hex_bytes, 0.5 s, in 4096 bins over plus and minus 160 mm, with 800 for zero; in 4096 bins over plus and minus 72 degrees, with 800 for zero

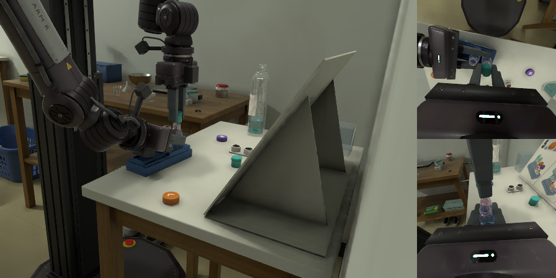R -66 241 728, 53 31 79, 83 0 -56, 26. L -64 185 733, 0 100 0, 39 0 92, 22. Base. Camera 289, 2 31 95, 100 -5 0

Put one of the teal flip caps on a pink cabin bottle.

800800800800800800FFB80A7FF881800800800FFF800800800
